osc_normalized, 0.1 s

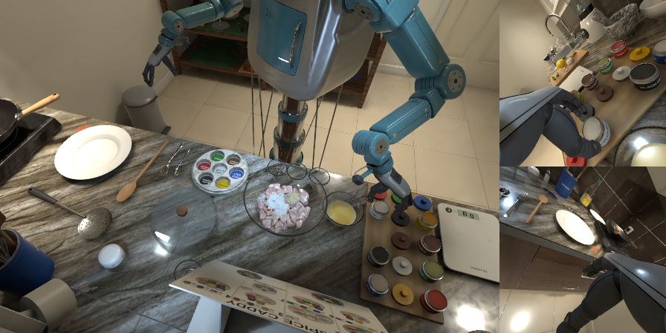R 382 -405 103, 0 0 -100, 100 0 0, 96, tips 15 -12 123, 21 106 124, 4 106 125. L 146 536 72, 0 0 -100, 46 -89 0, 60, tips 15 -9 124, 24 -84 125, 6 -84 125. Base. Camera 728 645 796, -38 -50 -78, -79 61 -1

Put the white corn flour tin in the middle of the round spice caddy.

[0.000, 0.000, 0.000, 0.000, 0.000, 0.000, -1.00, 0.000, 0.000, 0.000, 0.000, 0.000, 0.000, 0.000, 0.000, 0.000, -0.002, 0.002, -0.049, 0.000, 0.000, 0.000, -0.25, 0.000, 0.000, 0.000, 0.000, 0.000, 0.000, 0.000, 0.000, 0.000, 0.000, 0.000, 0.000]
